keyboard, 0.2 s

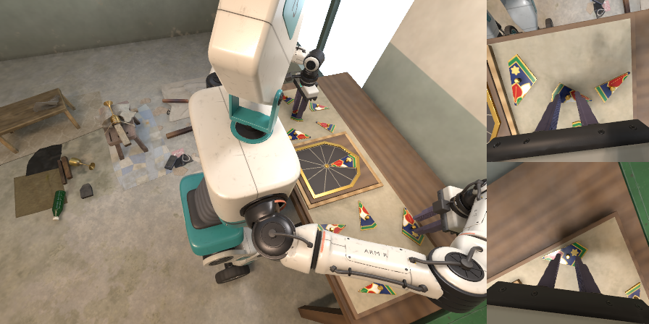R 612 732 211, 0 100 0, -32 0 -95, 36. L 273 752 740, 0 100 0, -28 0 96, 36. Base. Camera 795, 2 85 52, 100 -3 0

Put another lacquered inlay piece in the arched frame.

L> f5 x36
